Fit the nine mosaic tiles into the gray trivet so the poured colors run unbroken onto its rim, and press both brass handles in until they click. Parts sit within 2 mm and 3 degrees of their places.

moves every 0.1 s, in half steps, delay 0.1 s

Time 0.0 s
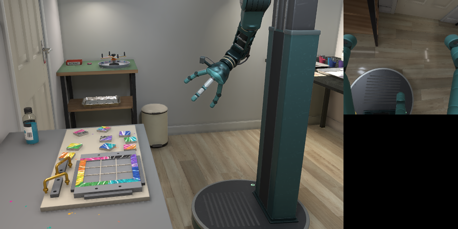C519 R527587570435576510525509597148t500416653i573542653m427542653e569496537

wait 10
B500500502
B500500508
B500500518
B500500527
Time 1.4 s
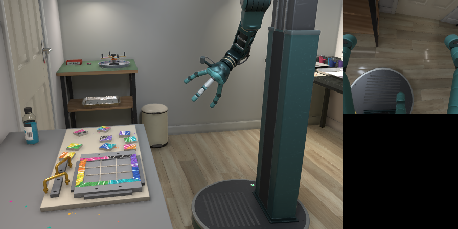C519 R527587568435576508522509597148t500416653i573542653m427542653e570496537

B500500535
B500500542
B500500550
B500500556
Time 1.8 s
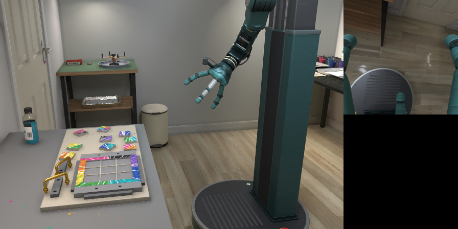C519 R529587561434576500510509599148t500416653i573542653m427542653e575496535

R500500498 B500500562
B500500567
B500500573
B500500576
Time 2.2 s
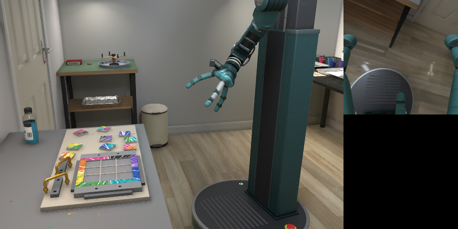C519 R533587549436576487490509599148t500416653i573542653m427542653e584496533

B500500579
B500500581
B500500583
B500500583
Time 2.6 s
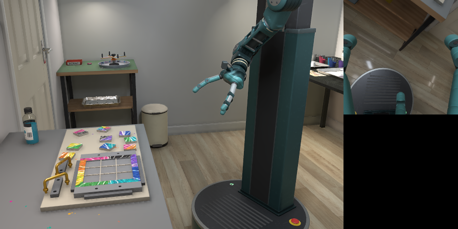C519 R542587536441576472467509594148t500416653i573542653m427542653e595496533

B500500583
B500500582
B500500579
B500500575
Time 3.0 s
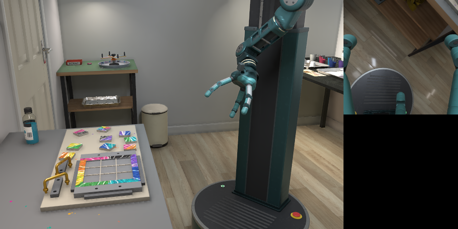C519 R553587526449576458445509583148t500416653i573542653m427542653e606496536

B500500571
B500500566
B500500560
B500500554
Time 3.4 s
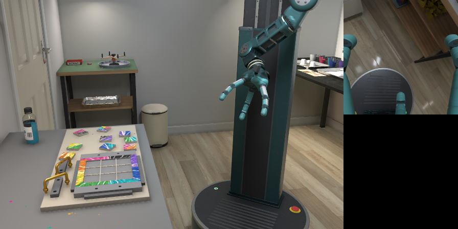C519 R564587520459576449429509570148t500416653i573542653m427542653e614496540

B500500547
B500500540
B500500532
B500500523
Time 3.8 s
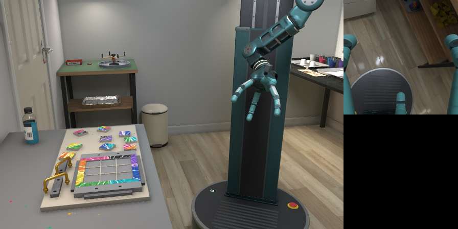C519 R571587517465576444421509561148t500416653i573542653m427542653e618496544

B500500514
R498500502 B501500506
B507500501
B520500500
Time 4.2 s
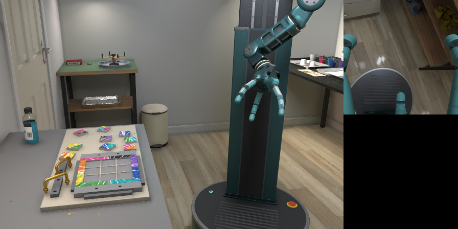C519 R572587517467575443420509559148t500416653i573542653m427542653e618496543

B535500499
B547500499
B555500499
B558500500
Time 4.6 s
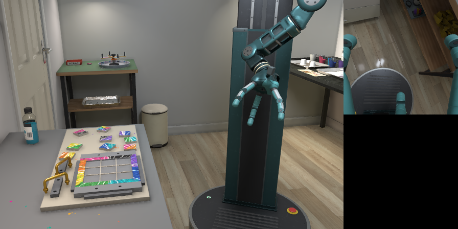C519 R567587499467575443420509559148t500416653i573542653m427542653e612496525

R500500498 B556500500
B551500500
B541500499
B527500500
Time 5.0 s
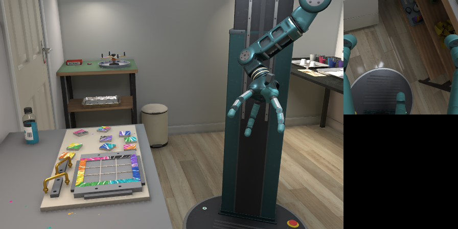C519 R560587477467576444420509559148t500416653i573542653m427542653e606496505

B511500500
hold
B500500500
B502500500
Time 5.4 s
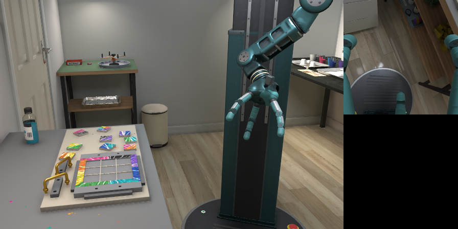C519 R559587475467575443420509559148t500416653i573542653m427542653e605496502

B503500500
B504500500
B506500500
B506500500
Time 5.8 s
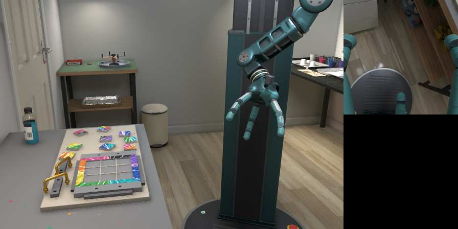C519 R558587473467576444420509559148t500416653i573542653m427542653e605496500

B506500500
B507500500
B508500500
B509500500
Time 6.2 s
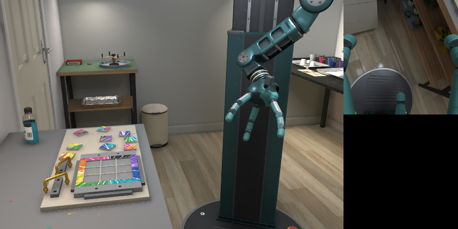C519 R558587471467575443420509559148t500416653i573542653m427542653e604496497

B509500500
B510500500
B510500500
B510500500
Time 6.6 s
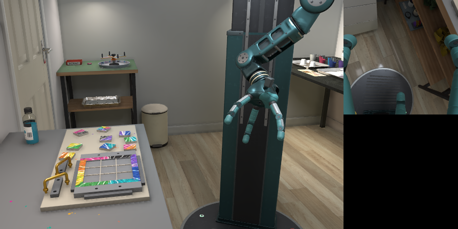C519 R556587466467576443420509559148t500416653i573542653m427542653e602496493

B510500500
B511500500
B511500500
B511500500
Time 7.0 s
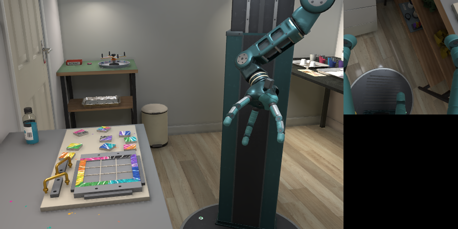C519 R555587462467576443420509559148t500416653i573542653m427542653e601496489

B511500500
B511500500
B510500499
B510500499
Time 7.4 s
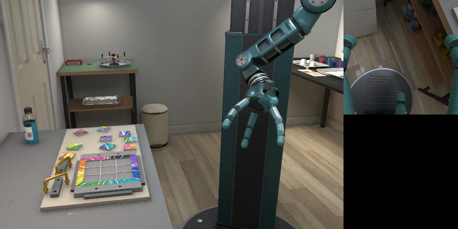C519 R553587457467576443420509559148t500416653i573542653m427542653e599496484

B510500500
B509500500
B508500500
B508500500
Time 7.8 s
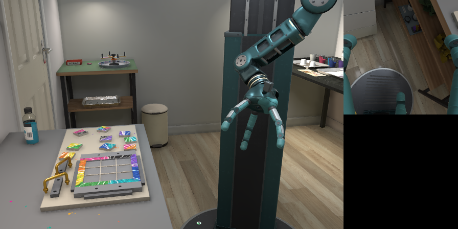C519 R552587454467576444420509559148t500416653i573542653m427542653e598496481

B508500500
B507500500
B505500500
B504500500
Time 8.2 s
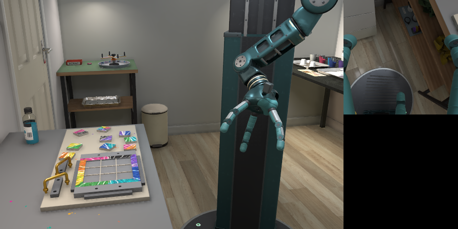C519 R551587451467576444420509559148t500416653i573542653m427542653e597496478

B504500500
B504500500
hold
hold
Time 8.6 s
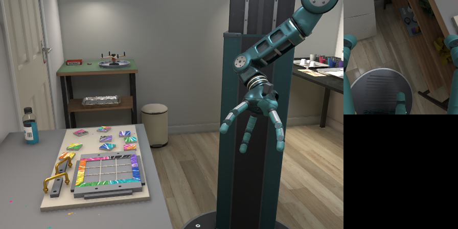C519 R551587450467576444420509559148t500416653i573542653m427542653e597496477

hold
hold
hold
hold
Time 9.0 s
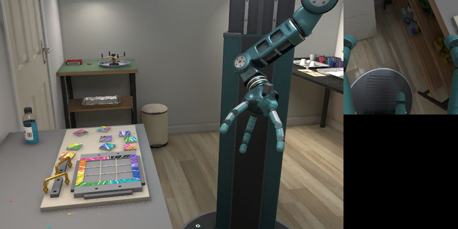C519 R551587450467575443420509559148t500416653i573542653m427542653e597496477

hold
hold
hold
hold
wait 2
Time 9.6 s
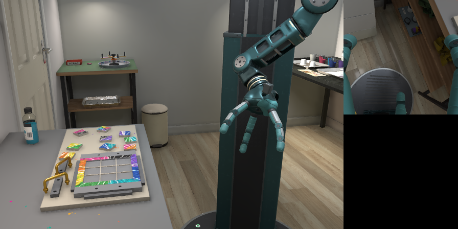C519 R551587450467576443420509559148t500416653i573542653m427542653e597496477

hold
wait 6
R496496502502496502500t500504500i496498500m504498500
R490490505502492504500t500510500i492495500m508495500
R481486510503488508500t500512500i490494500m510494500
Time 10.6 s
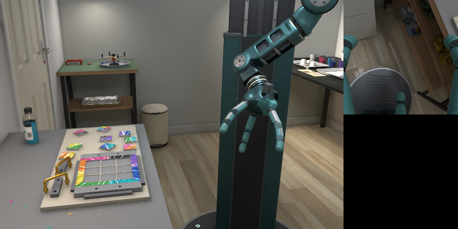C519 R550586450467575443418507557143t500420653i569540653m431540653e597496478

R475484514505484510500t500510500i491495500m509495500
R462478517507476515500t500507500i491495500m509495500
R450472524510470519500t500505500i491495500m509495500
R440468527514464523500t500505500i491495500m509495500
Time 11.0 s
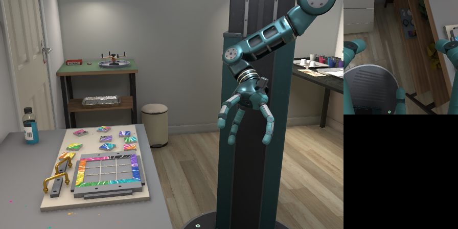C519 R542582454469575442409495542118t500431653i557533653m442533653e595498482

R433466529518462524500t500506500i491495500m509495500
R429468528520462524500t500507500i491495500m509495500
R427470528520462524500t500508500i490494500m510494500
R430472526522462524500t500508500i490494500m510494500
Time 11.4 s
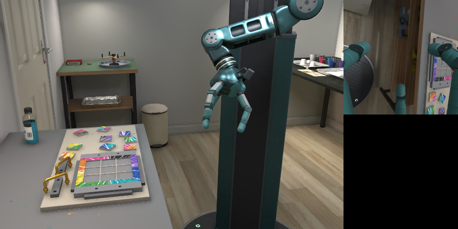C519 R527575460472578444404474512096t500439653i547527653m453527653e588501488

R430474526524462524500t500508500i490494498m510494498
R430474526524462522500t500508499i490494492m510494492
R430474526524464522500t500508500i490494488m510494488
R430476526526464522500t500509499i495497493m505497493
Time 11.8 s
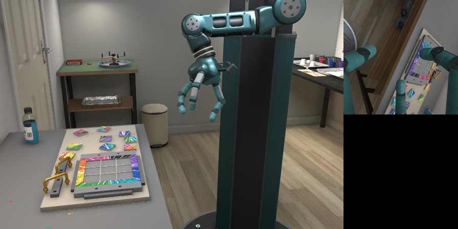C519 R512569466473583451411459480069t500449652i534519646m466519646e577504491

R428476526528464522500t500512493i496498493m504498493
R426476526528464520500t500512489i497499495m503498495
R424476526529464518500t500510489
R423478528531464517500t500505494
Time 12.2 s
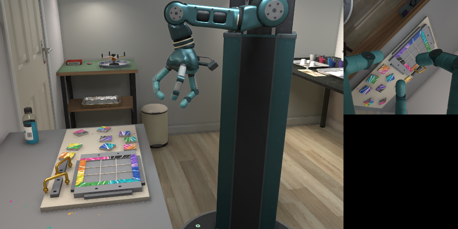C519 R496564473472588461428454448052t500463643i529517639m471517639e565505491

R423478528531464513500t500502496
R424476526533466509500t500501499
R424476526536466507500t500501502i496498498m504498498
R424476526538468501500t500499502i501500500m499500500
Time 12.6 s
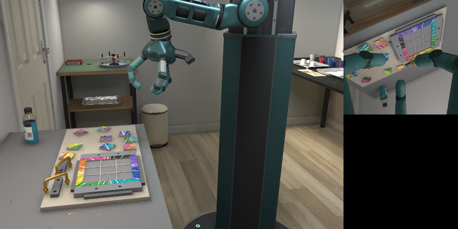C519 R479559479474594476449466421050t500466640i528516638m472516638e550505489

R424474526541470495500t500501499i499500500m501500500
R426472524541474489500t500501497i502501501m498501501
R428472522541478485500t500501497
R432470520540482479500
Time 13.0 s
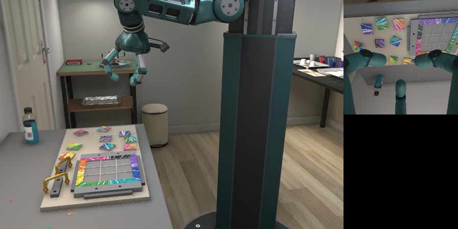C519 R464554485484599501466495406049t500467639i528516638m472516638e531500484

R436470521538484475500
R446470518532488477500
R459472513526492478500
R473480510520494482500
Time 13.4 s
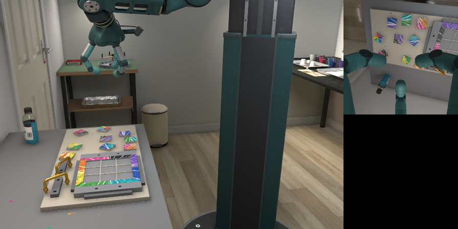C519 R452547490501597524476523406050t500467638i529517638m472516638e511488477

R485488507513496487500
R496494504507498493500
hold
R500500500
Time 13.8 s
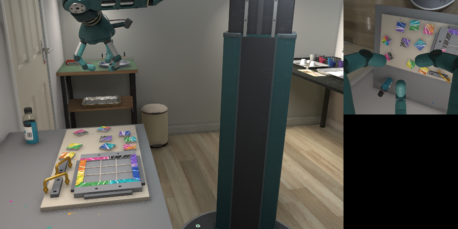C519 R450545491507595530480531407050t500467638i529517638m472516638e505483475

hold
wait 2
R502506500
R502514500e502516500
R500526500e502530500
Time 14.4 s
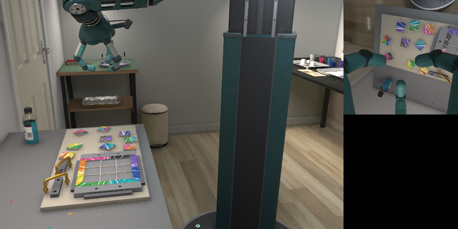C519 R450547491506595530480531407050t500467638i529517638m472516638e505484475

R500534500e502540500
R500542500e500542500
R500550500e498542500
R500556500e496540500
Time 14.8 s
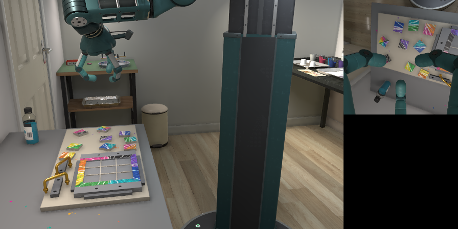C519 R450556491507595530480531407050t500467638i529517638m472516638e505493475

R500548500e498540500
R500542500e500542500
R500540500e500542500
R500540500e502542500
